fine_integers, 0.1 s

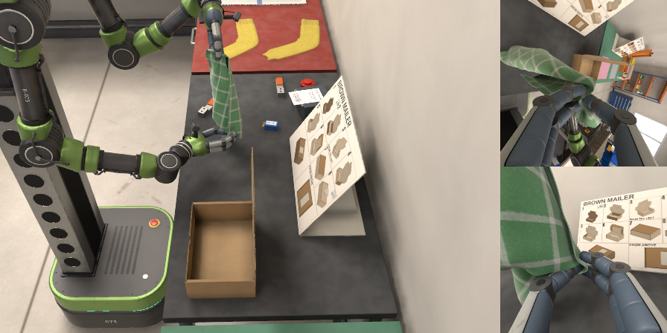R 518 -46 129, 94 34 0, 34 -94 0, 0, tips 0 -7 145, 12 2 147, -12 1 146. L 486 35 367, 13 -75 -64, 12 -63 76, 0, tips 0 5 145, 12 -6 147, -12 -2 147. Base. Camera 583 -1199 1151, -1 70 -71, 100 0 -1
51801,-4631,12863,-20386,-3519,-20304,0,0,-677,14523,1151,228,14694,-1152,107,14642,48647,3538,36744,22639,2052,860,0,0,490,14487,1151,-571,14676,-1151,-227,14699,0,0,0

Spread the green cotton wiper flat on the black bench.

51779,-4614,12843,-20388,-3522,-20304,9,0,1855,12971,1151,-1879,13510,-1152,-1854,13512,48635,3530,36758,22638,2055,867,0,0,-1989,13004,1151,1506,13620,-1151,1805,13537,0,-15,0
